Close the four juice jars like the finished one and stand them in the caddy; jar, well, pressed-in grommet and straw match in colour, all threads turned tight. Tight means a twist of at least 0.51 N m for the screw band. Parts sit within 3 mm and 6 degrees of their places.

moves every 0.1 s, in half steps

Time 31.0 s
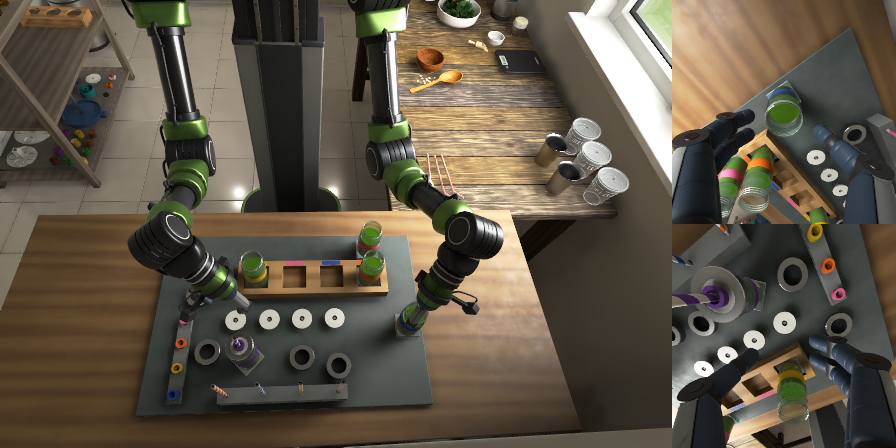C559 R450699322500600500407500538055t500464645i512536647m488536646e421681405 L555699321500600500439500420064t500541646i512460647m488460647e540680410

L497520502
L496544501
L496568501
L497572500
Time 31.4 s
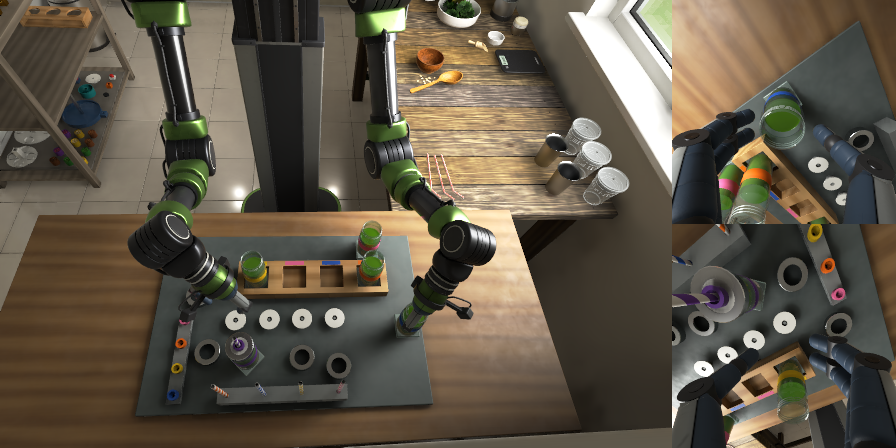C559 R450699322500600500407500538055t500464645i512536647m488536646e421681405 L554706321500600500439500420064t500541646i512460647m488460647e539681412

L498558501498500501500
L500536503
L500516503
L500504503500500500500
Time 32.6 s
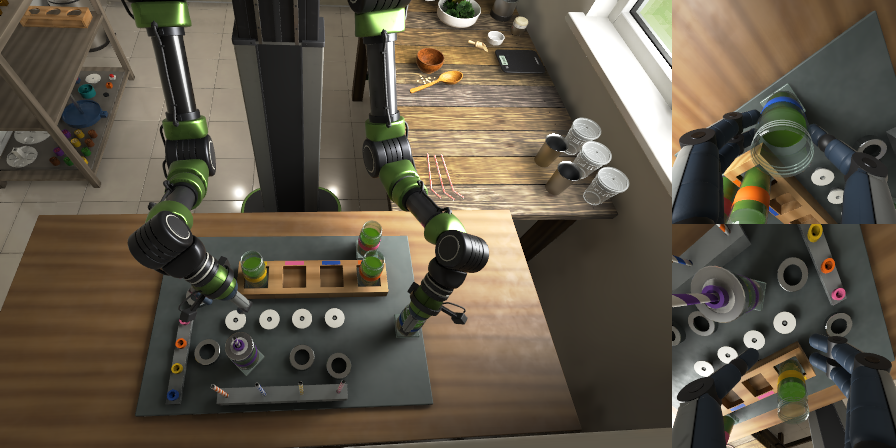C559 R450699322500600500407500538055t500464645i512536647m488536646e421681405 L554715321500600500439500420048t500532645i512467646m488467646e538682414

L498496501t500476492
L498494501t500475492i500522494m500522494
L496484501i500523494
L489470498
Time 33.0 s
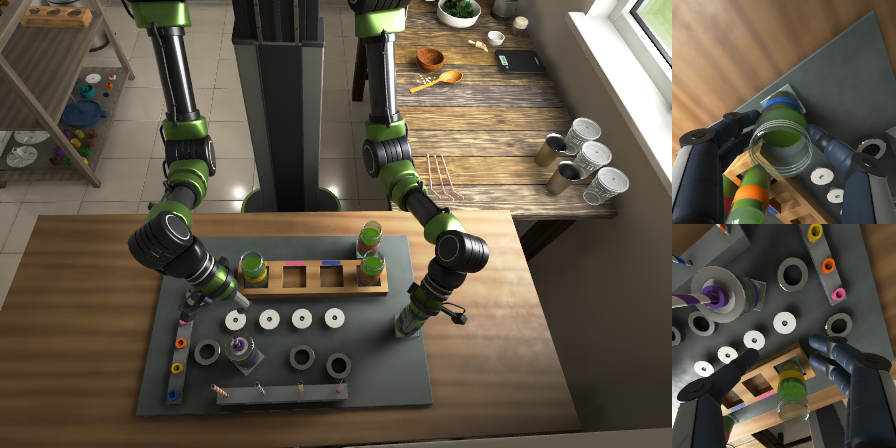C559 R450699322500600500407500538055t500464645i512536647m488536646e421681405 L554714321500600500439500421047t500531644i512467646m488467646e538682414

L462458488
L432452477
L403456474
L389464478
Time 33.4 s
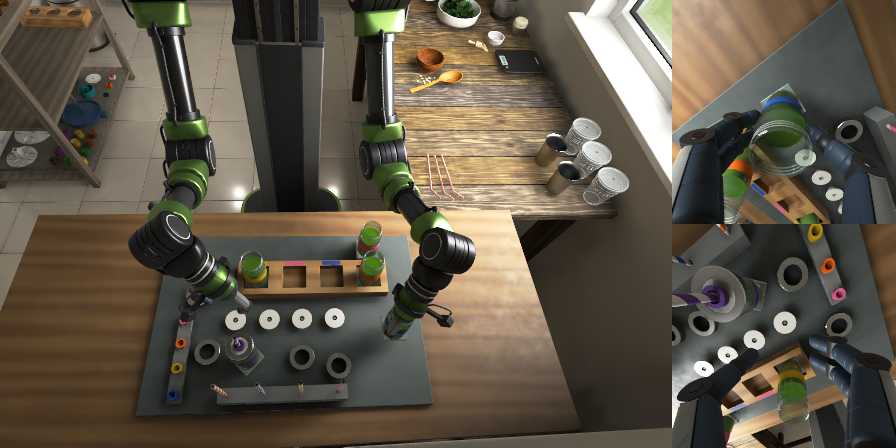C559 R450699322500600500407500538055t500464645i512536647m488536646e421681405 L542706317500600500439500421047t500531644i512467646m488467646e535681411

L381470492
L381472509
L387474534
L396478557
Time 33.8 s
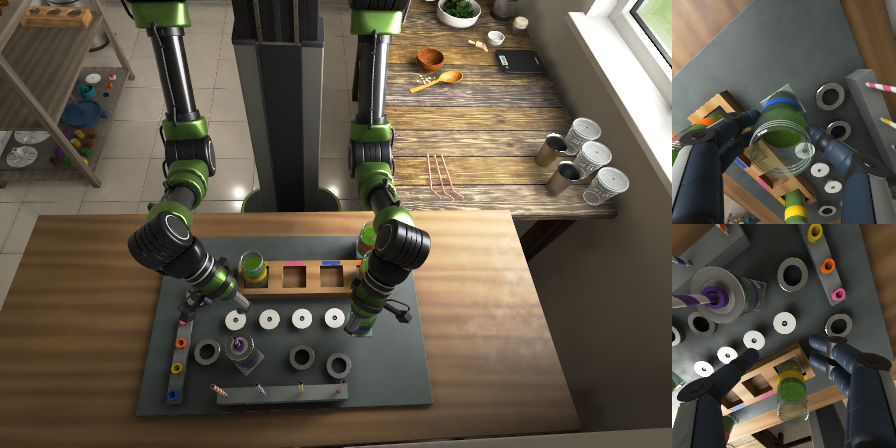C559 R450699321500600500407500538055t500464645i512536647m488536646e421681405 L521702319500600500439500420047t500531644i512467646m488467646e527682411

L412484583
L430488599
L450492609
L466496610
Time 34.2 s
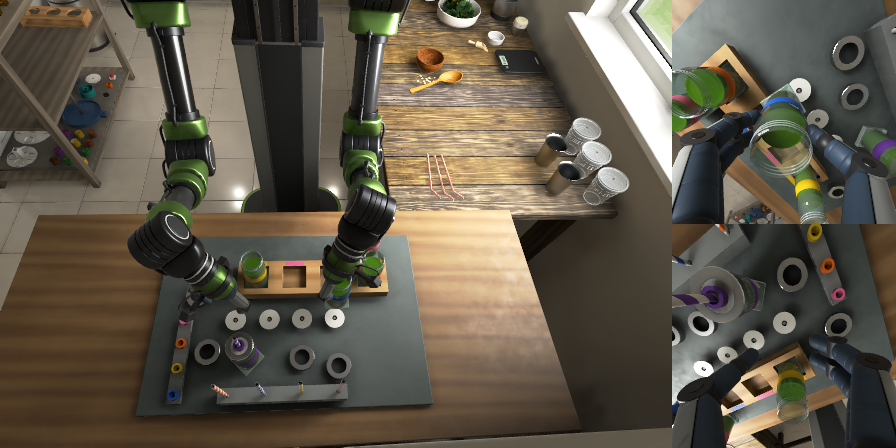C559 R450699322500600500407500538055t500464645i512536647m488536646e421681405 L509700336500600499439499420047t500531644i512467646m488467646e522688423

L480500596
L487502575
L494502551
L498500531
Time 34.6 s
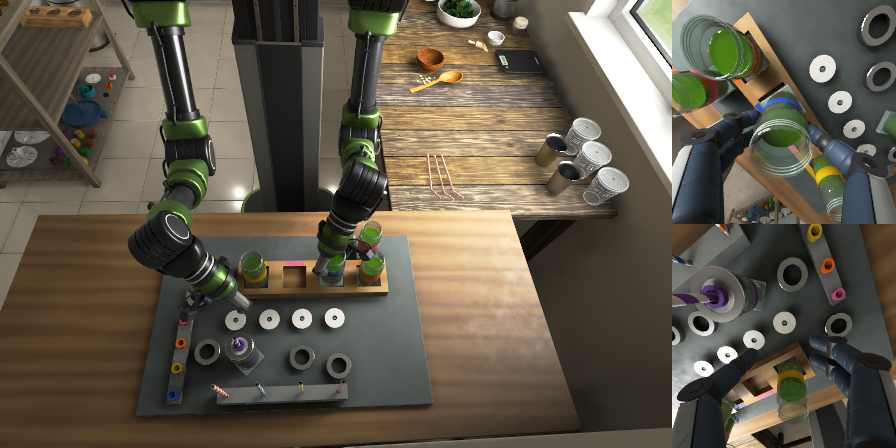C559 R450699322500600500407500538055t500464645i512536647m488536646e421681405 L507701349500600499439499421047t500531644i512467646m488467646e522692435

L498500518
R500498503 L500500510
hold
hold
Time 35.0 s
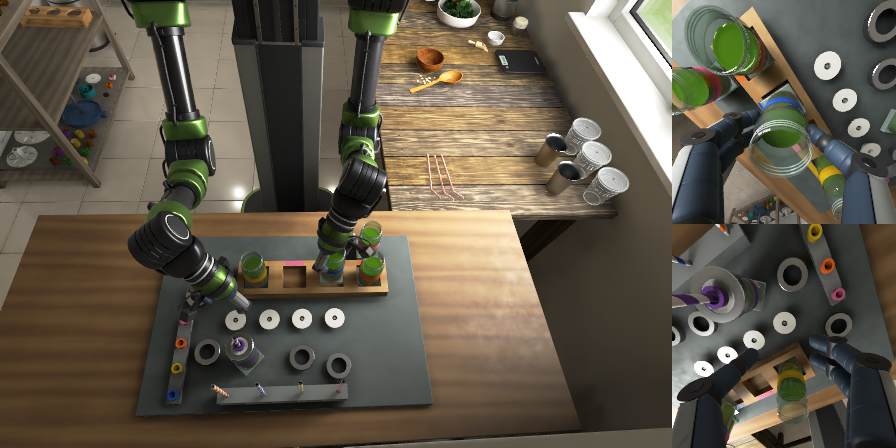C559 R450699322500600500407500538055t500464645i512536647m488536646e421681405 L507702350500600500439500421047t500531644i512467646m488467646e522692437

hold
hold
hold
hold
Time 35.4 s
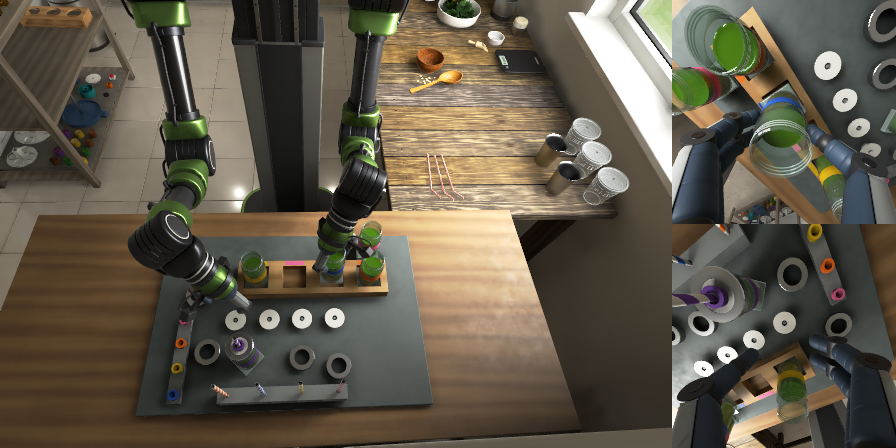C559 R450699322500600500407500538055t500464645i512536647m488536646e421681405 L507702350500600500439500420047t500531644i512467646m488467646e522692437

L501498502
hold
hold
hold
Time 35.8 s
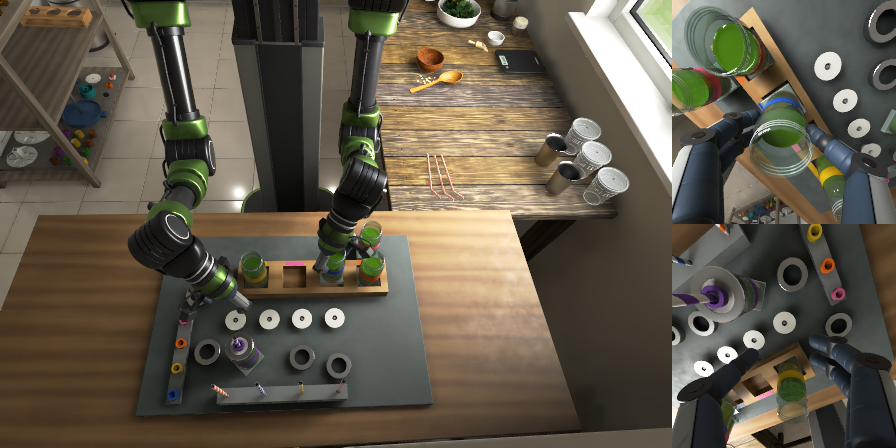C559 R450699322500600500407500538055t500464645i512536647m488536646e421681405 L507702350500600500439500421047t500531644i512467646m488467646e522692437

L501512502500498500500
L504526502500496500500
L504540502
L502540503
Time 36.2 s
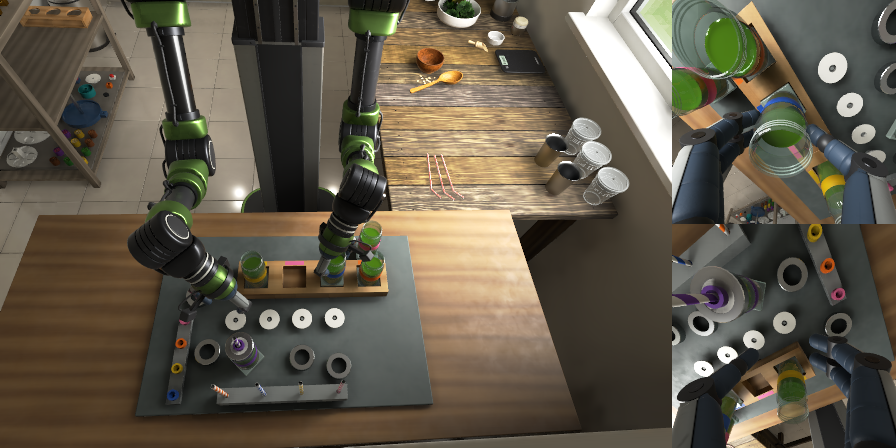C559 R450699322500600500407500538055t500464645i512536647m488536646e421681405 L507707350500600500441500419047t500531644i512467646m488467646e522693439

L501532502
L500520503
L498508501
hold
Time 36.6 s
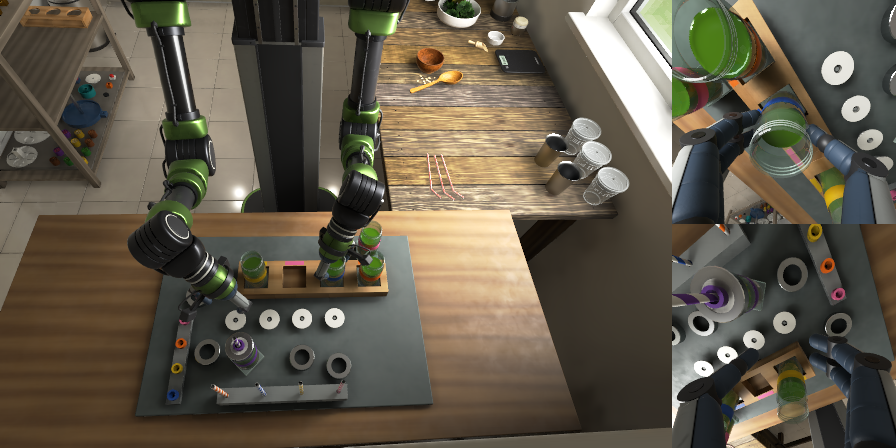C559 R450699322500600500407500538055t500464645i512536647m488536646e421681405 L507711350500600500441500419047t500531644i512467646m488467646e522693442

hold
hold
Lt500482496i500517496m500517496
Lt500494499i500506499m500506499
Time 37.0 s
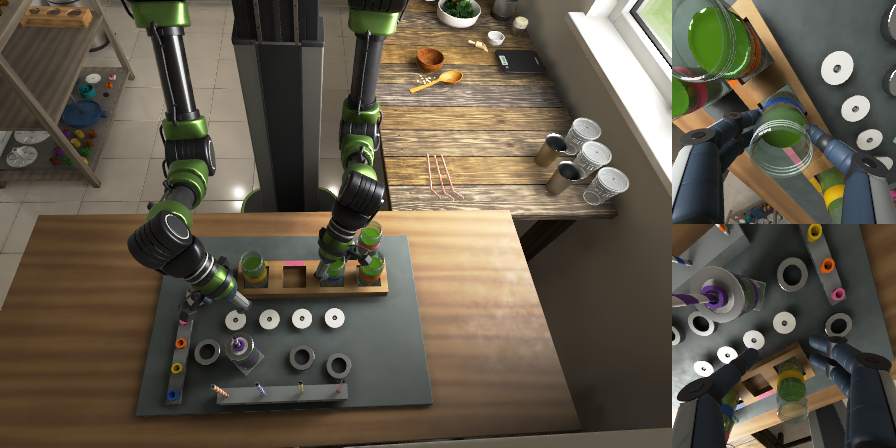C559 R450699322500600500407500538055t500464645i512536647m488536646e421681405 L507711350500600500441500419047t500532645i512467646m488467646e522693442

Lt500501500i500499500m500499500
L502494503
L502480503t500501500i500498500m500498500
L500460503t500501500i500497500m500497500
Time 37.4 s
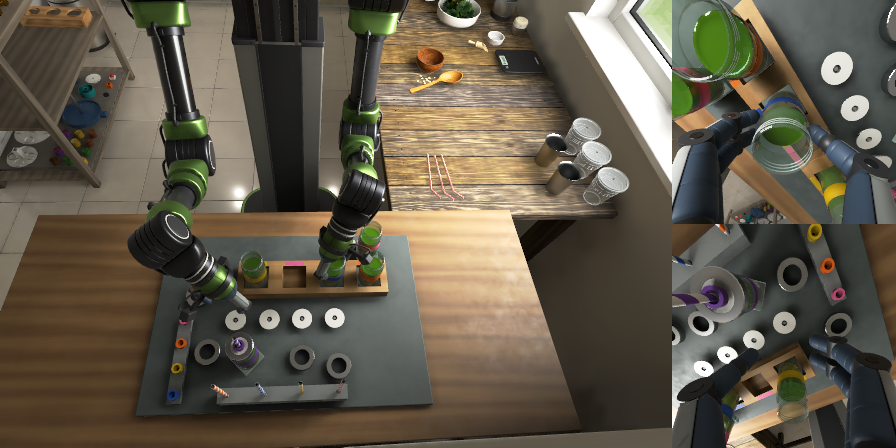C559 R450699322500600500407500538055t500464645i512536647m488536646e421681405 L507709350500600500441500419052t500535645i512466646m488466646e522693441

L500432503t500506500i500494500m500493500
L505414507t500507500m500494500
L521420522500502500500m500496500
L540440543500504500500t500503500
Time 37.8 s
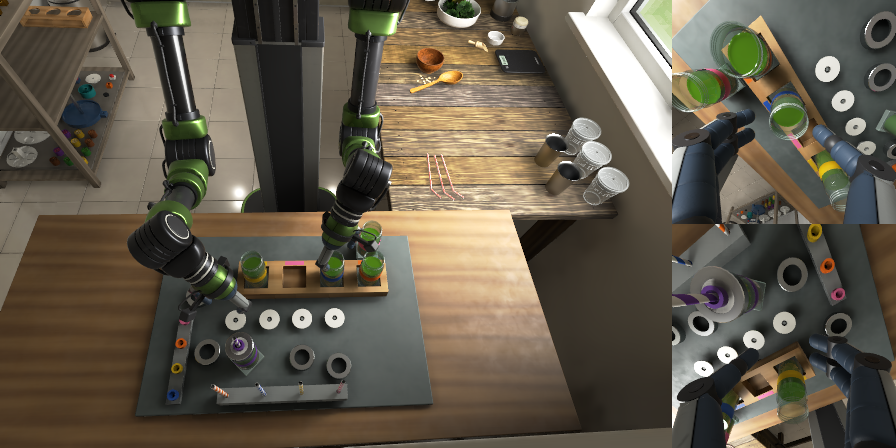C559 R450699322500600500407500538055t500464645i512536647m488536646e421681405 L508697351500600500441499420063t500541645i512461647m488460646e522692436

L561468565500508500500
L576490579500510500500
L582506584502510499500
L580516581502510499500t500500501
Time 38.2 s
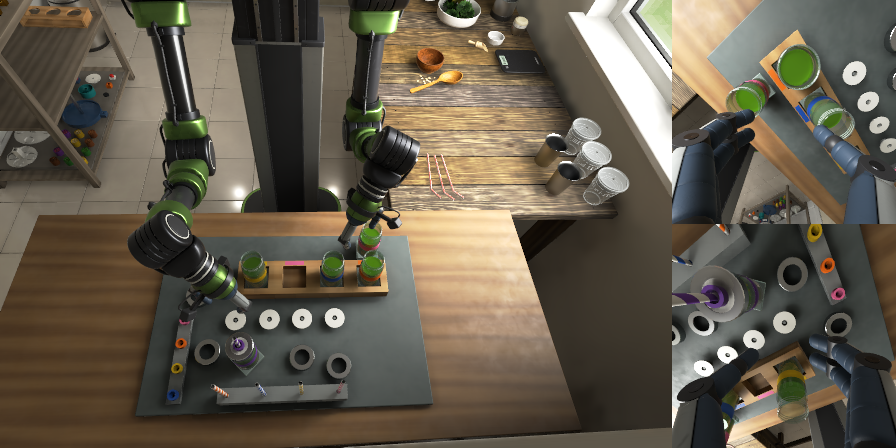C559 R450699322500600500407501538055t500464645i512536647m488536646e421681405 L523694365500600499436499423064t500541645i512460646m488460646e525694443

L564520565502508499500
L545522549502506499500
L525518529
L514516517
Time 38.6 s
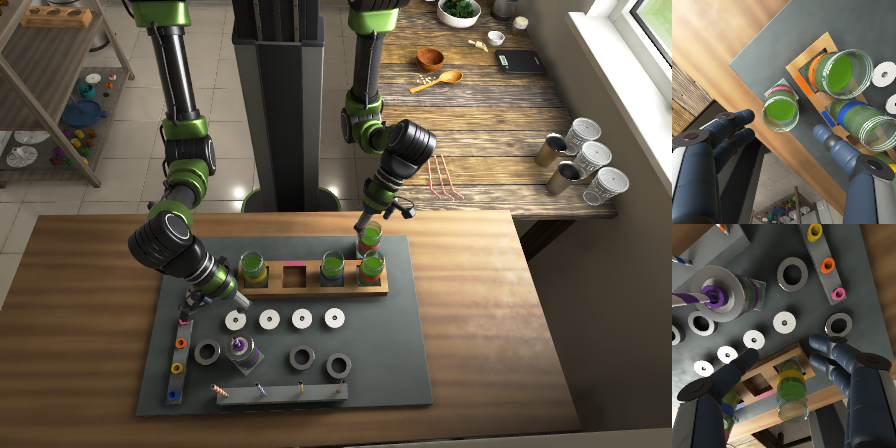C559 R450699322500600500407500538055t500464645i512536647m488536646e421681405 L531698373500600500433500426064t500542646i512460646m488460646e525695452

L506512508
L502508503
hold
L498502501
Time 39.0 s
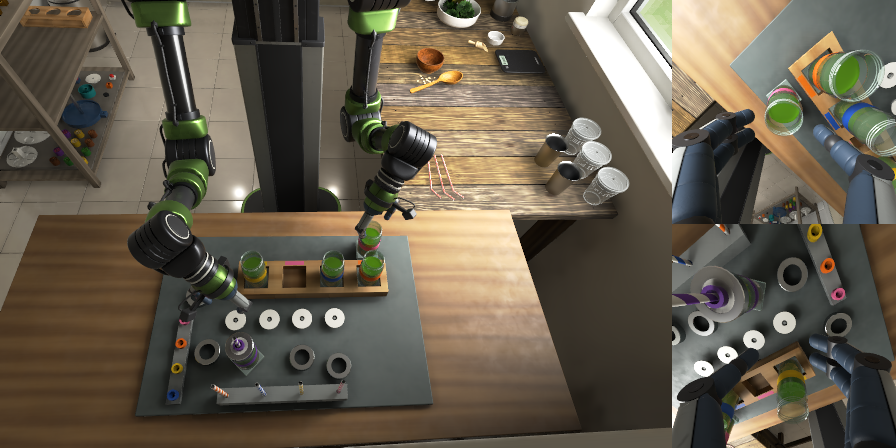C559 R450699322500600500407500538055t500464645i512536647m488536646e421681405 L531699374500600500433500426064t500542646i512460646m488460646e525695454

hold
hold
L500498503
L500502503
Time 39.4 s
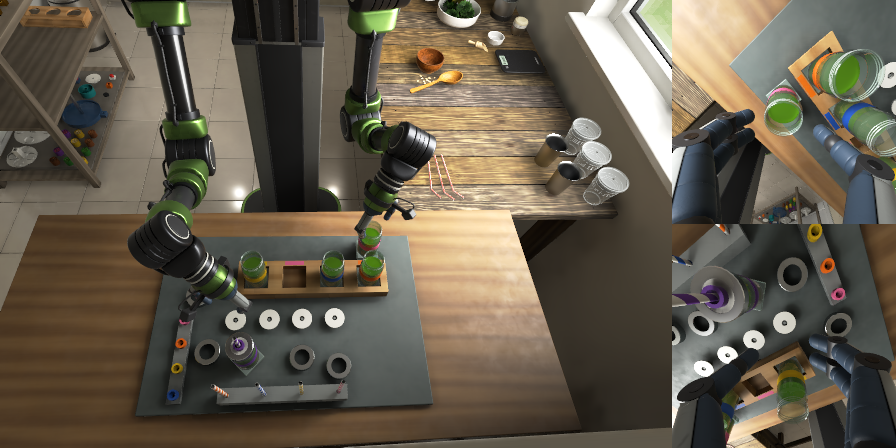C559 R450699322500600500407500538055t500464645i512536647m488536646e421681405 L531700374500600500433500426064t500542646i512460646m488460646e525695454

L500520500498502501500
L500544500
L500564500
L498572501
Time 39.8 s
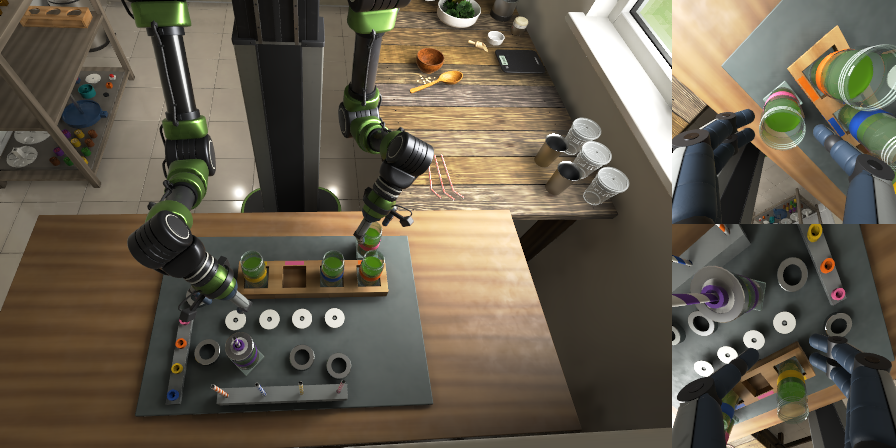C559 R450699322500600500407500538055t500464645i512536647m488536646e421681405 L531706373499600500433500426064t500542646i512460646m488460646e524695458

L498556501
L498536501
hold
hold
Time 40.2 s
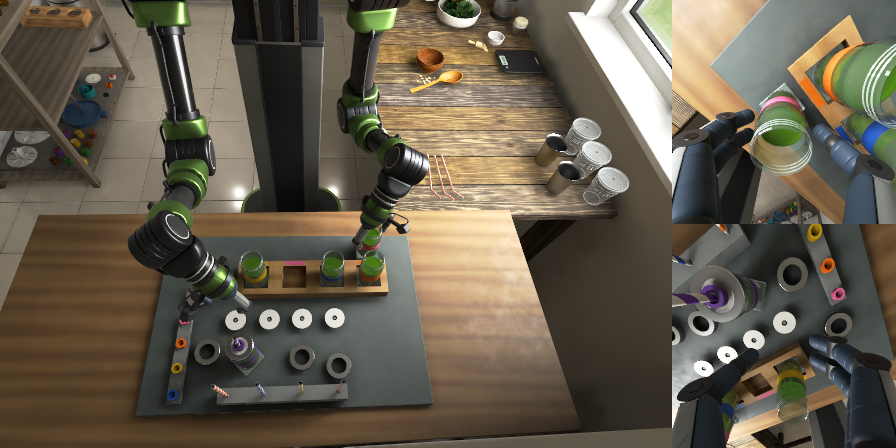C559 R450699322500600500407500538055t500464645i512536647m488536646e421681405 L531714373500600500433499426064t500542646i512460646m488460646e522695462

L501500502
Lt500496500i500504500m500504500
Lt500488500i500512500m500512500
hold
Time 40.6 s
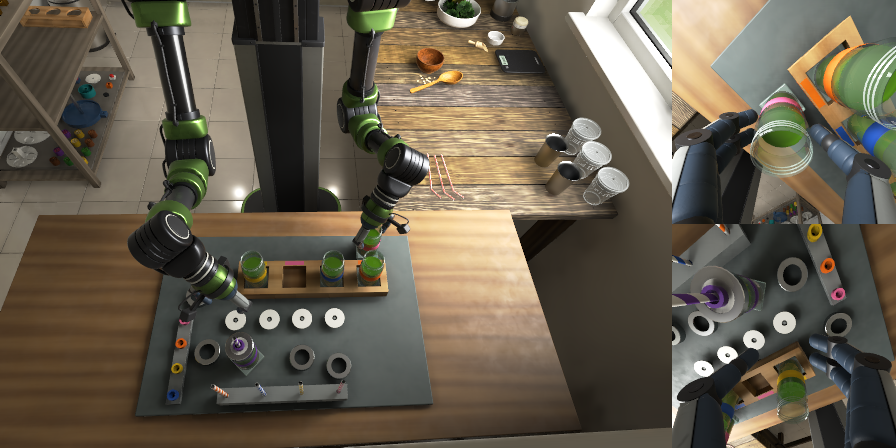C559 R450699322500600500407500538055t500464645i512536647m488536646e421681405 L531714373500600500433499426053t500535646i512466647m488466647e522695462

Lt500499499i500501500m500501500
Lt500495498i500504499m500504499
Lt500484495i500512497m500512497
Lt500474492i500519495m500520495
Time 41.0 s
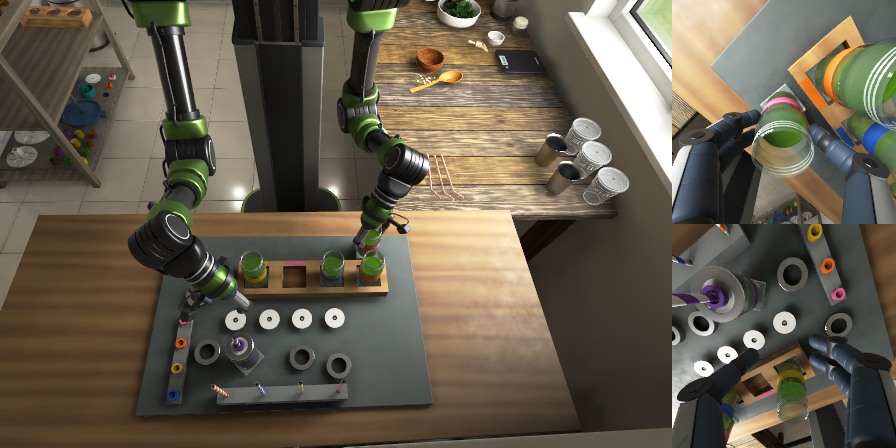C559 R450699322500600500407500538055t500464645i512536647m488536646e421681405 L531714373500600500433499426049t500533645i512467646m488467646e522695462

hold
L500494503t500475492i500521495m500521495
L500482503t500475493
L498464504m500522495
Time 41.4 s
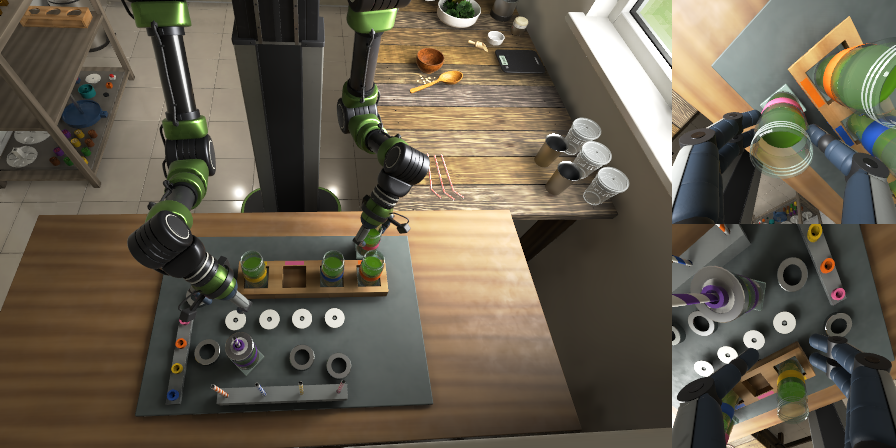C559 R450699322500600500407500538055t500464645i512536647m488536646e421681405 L531714373500600500433499426048t500532644i512467646m488467646e522695462

L493440505
L484424509
L453430524
L421446537
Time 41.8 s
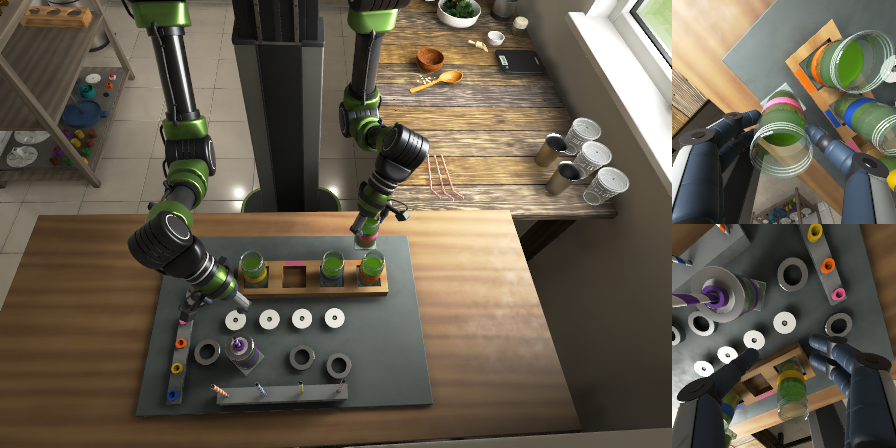C559 R450699322500600500407500538055t500464645i512536647m488536646e421681405 L526702375500600499433499426048t500532644i512467646m488467646e524695458

L391468543
L378480535
L372490513
L372496486
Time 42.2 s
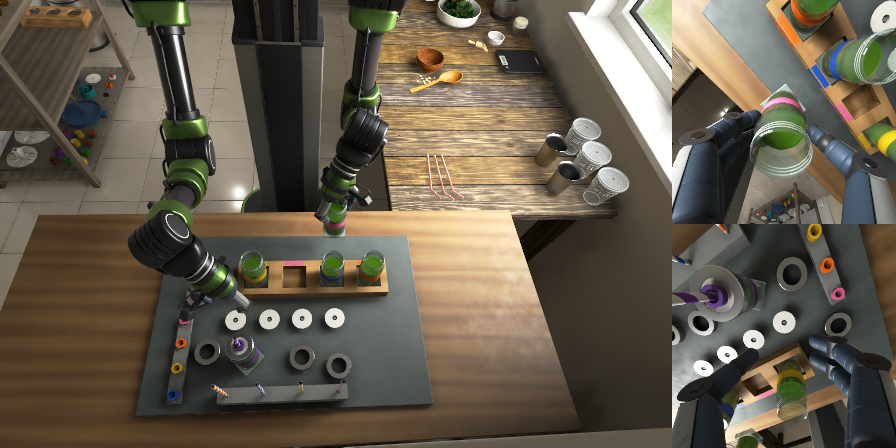C559 R450699322500600500407500538055t500464645i512536647m488536646e421681405 L505698380500600500433500426048t500532644i512467646m488467646e524695462

L384502450
L401504423
L422504398
L443504389
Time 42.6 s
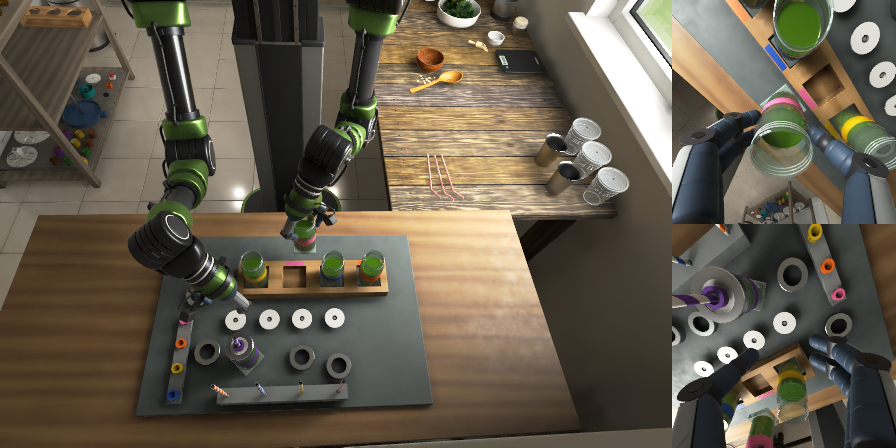C559 R450699322500600500407500538055t500464645i512536647m488536646e421681405 L488700366500600500433500426048t500532644i512467646m488467646e520694449

L462504395
L477504413
L489502439
L498500462
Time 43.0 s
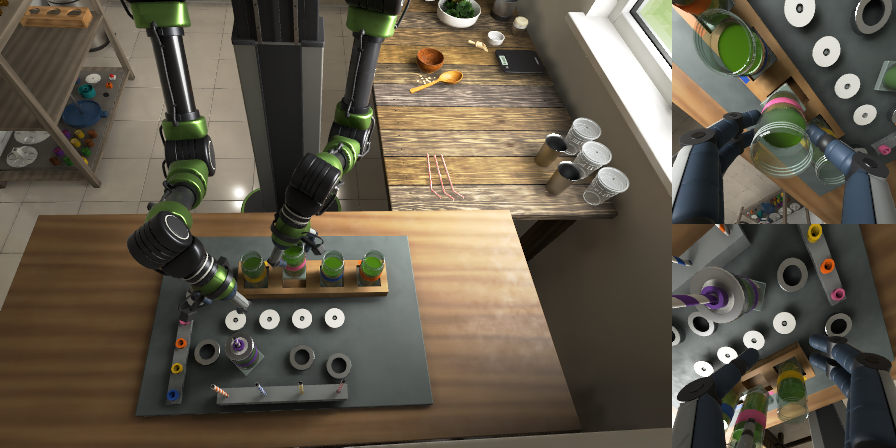C559 R450699322500600500407500538055t500464645i512536647m488536646e421681405 L483701352500600500433500426048t500532644i512467646m488467646e516692435

L499500481
L500500490
hold
hold
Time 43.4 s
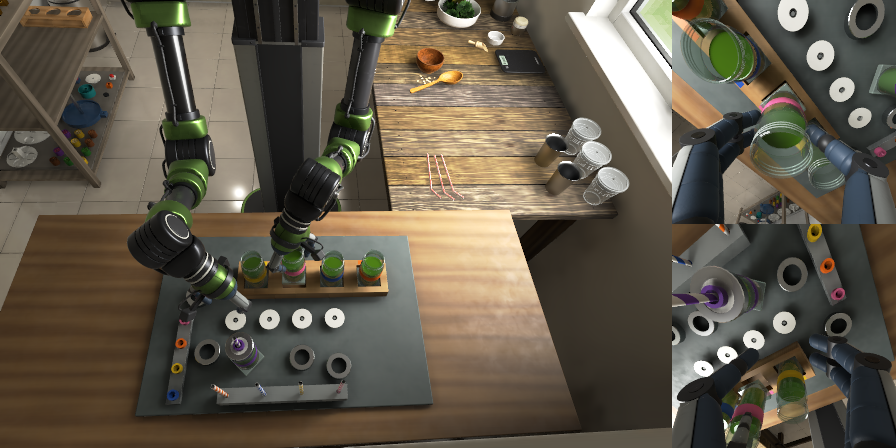C559 R450699322500600500407500538055t500464645i512536647m488536646e421681405 L483702349500600500433500426048t500532644i512467646m488467646e516691433

hold
hold
L501512502500498500500
L503528500
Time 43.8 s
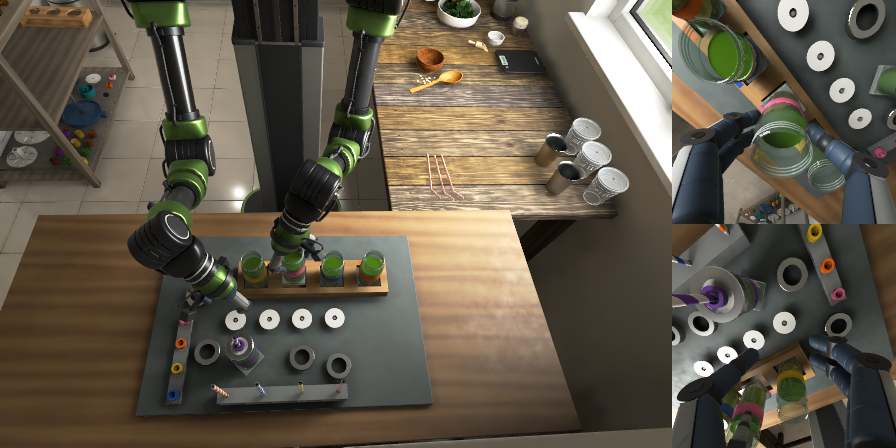C559 R450699322500600500407500538055t500464645i512536647m488536646e421681405 L483703349500600500433500426048t500532644i512467646m488467646e516691433

L501542502500498500500
L501542502
L501534502
L501520502
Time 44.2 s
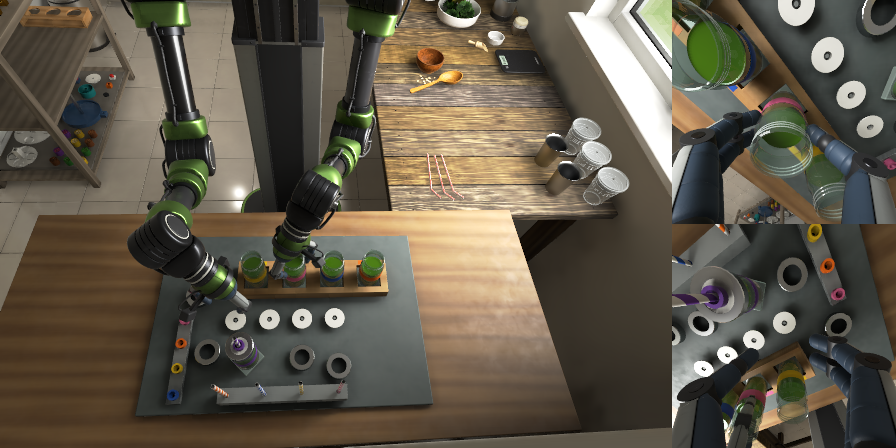C559 R450699322500600500407500538055t500464645i512536647m488536646e421681405 L484710349500600500433500425048t500532644i512467646m488467646e517692437

L501508502
hold
hold
L500500503t500482495i500516496m500517496
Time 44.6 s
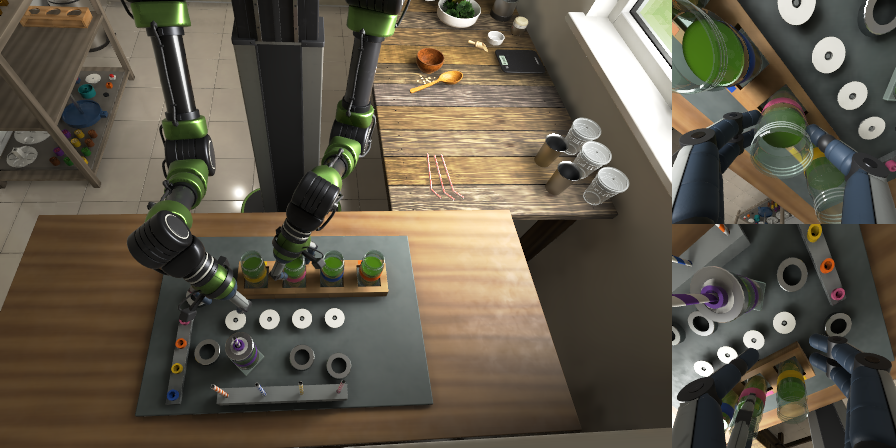C559 R450699322500600500407501538055t500464645i512536647m488536646e421681405 L484711349500600500433500425048t500532644i512468646m488467646e517692437

L500498503t500494499i500506499m500506499
Lt500501500i500499500m500499500
L500494503t500502500i500498500m500498500
L500476503t500502500i500496500m500496500
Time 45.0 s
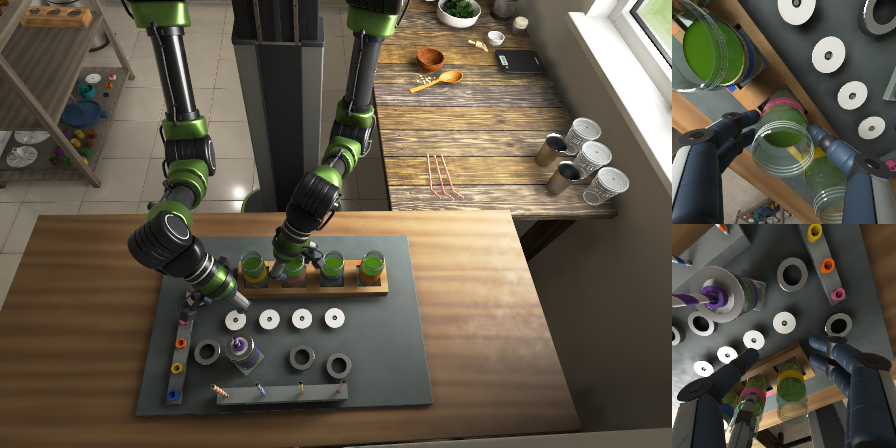C559 R450699322500600500407500538055t500464645i512536647m488536646e421681405 L484711349500600500433500425052t500535645i512466646m488466646e517692437

R500500503 L501452502t500499500i500499500m500499500
R500510503 L502422496t500499500
R501524502 L504404485500502500500
R501544502 L511416453500510500500t500501500
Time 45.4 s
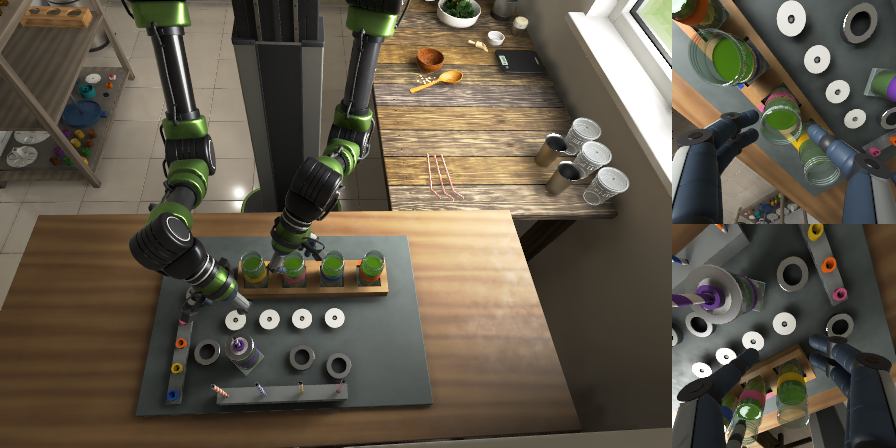C559 R450701322500600500407501538055t500464645i512536647m488536646e421681406 L484697347500600499433499426053t500535645i512465646m488465646e516690431

R501560502 L518448421502518499500
R501572502500500503500 L525500401502522499500
R501576502 L525546401502522499500t500501501
R500568503 L521586419500518500500t500501501
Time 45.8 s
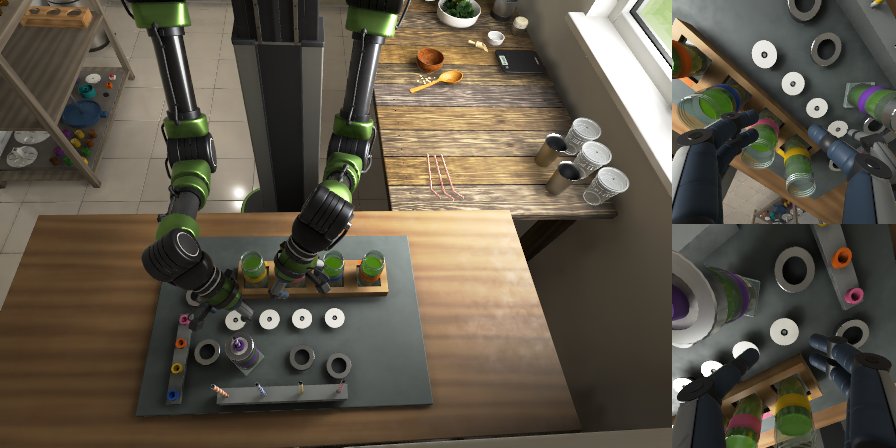C559 R450713321499600500407499538055t500464645i512536647m488536646e420684409 L487696332500600501425501434054t500536645i512465646m488465646e515684416

R501556504 L514608444497512500500
R500540503 L508614470497508500500
R500528503 L503606488i500499500
R500518503 L502580496
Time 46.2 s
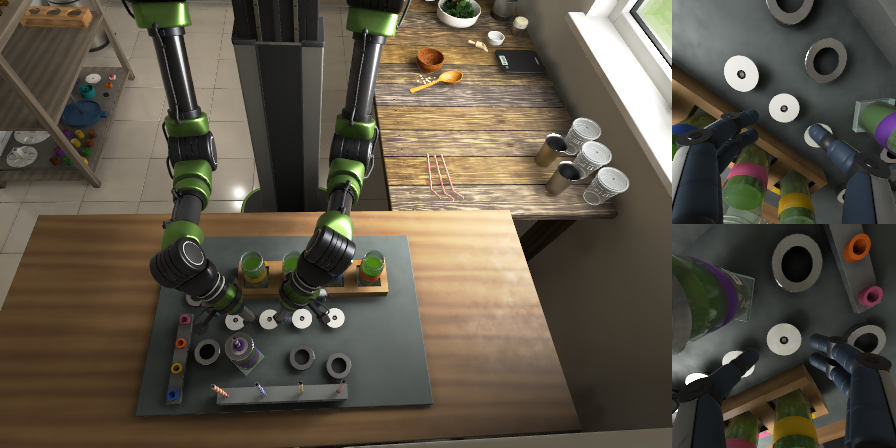C559 R450722322499600500407499538055t500464645i512536647m488536646e420685412 L489718324501600501421501439055t500536646i512465646m488465646e516684416

R501512502 L501556502
R501508502 L501530502
R501506502 L500518503
R500504503
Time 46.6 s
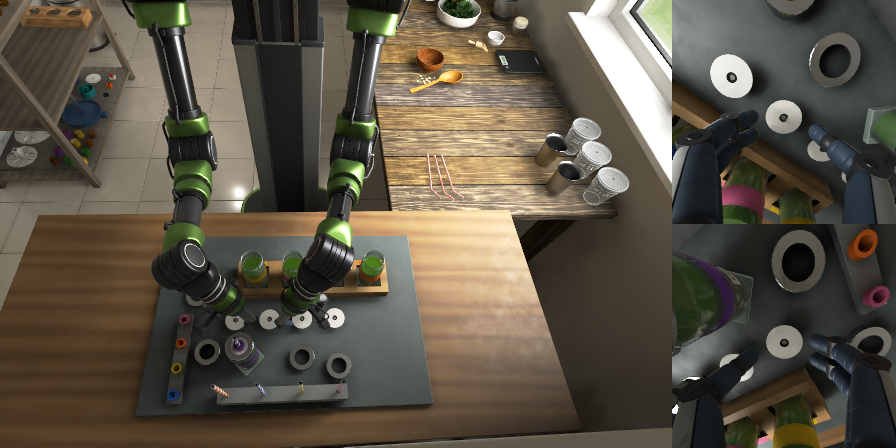C559 R450724322499600500407499538055t500464645i512536647m488536646e420685412 L489724323500600500421500439055t500536646i512464646m488465646e517685418

L500504503
hold
hold
hold
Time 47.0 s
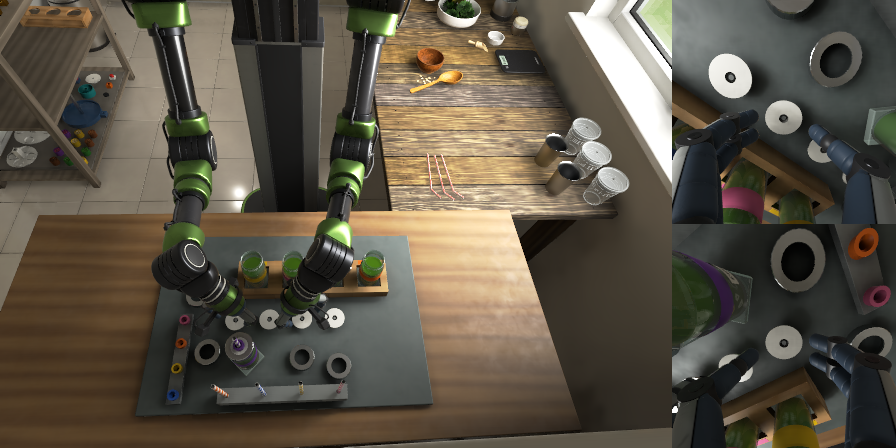C559 R450724322499600500407499538055t500464645i512536647m488536646e420685412 L489724324500600500421500439055t500536646i512464646m488465646e517685418

hold
hold
R501498502
hold
